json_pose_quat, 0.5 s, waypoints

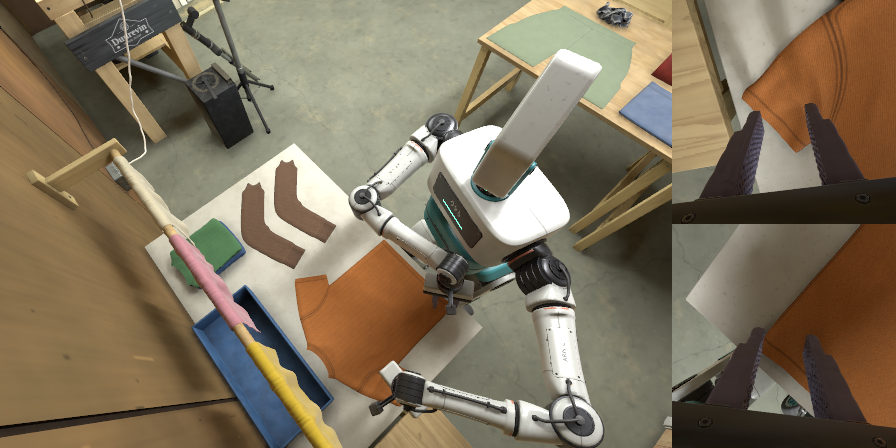R 212 185 58, -6 20 -98, 77 -61 -17, 40. L 456 335 62, 0 1 -100, 26 -97 -1, 42. Base. Camera 571 272 1152, -13 -40 -91, -92 39 -4
{"right": {"position": [0.212, 0.185, 0.058], "rotation": [0.103, -0.898, -0.427, -0.015], "gripper": 0.040}, "left": {"position": [0.456, 0.335, 0.062], "rotation": [0.003, -0.991, -0.131, -0.001], "gripper": 0.042}, "base": [0.000, 0.000, 0.000]}

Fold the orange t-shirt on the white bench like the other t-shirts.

{"right": {"position": [0.213, 0.184, 0.058], "rotation": [0.103, -0.909, -0.405, -0.014]}, "left": {"position": [0.456, 0.333, 0.062], "rotation": [0.003, -0.988, -0.155, 0.000], "gripper": 0.040}}
